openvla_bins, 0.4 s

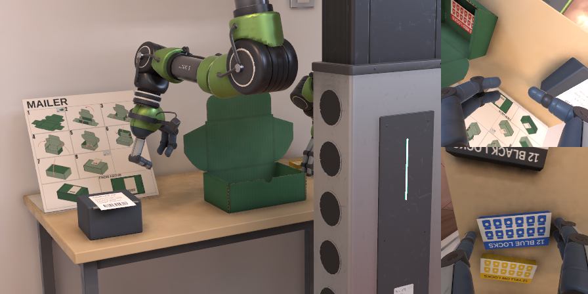R 305 57 2077, 3 98 20, -80 14 -59, 126, tips 0 -74 145, 12 73 147, -12 73 147. L -146 33 1636, 15 83 54, -56 52 -65, 40, tips 0 29 130, 12 -28 131, -12 -28 130. Base. Camera 492, -3 -98 -20

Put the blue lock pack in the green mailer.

128 128 128 128 129 128 238 128 133 129 128 123 128 128 123 128 128 128 128 128 128 128 81 128 128 128 128 128 128 128 128 128 128 128 128
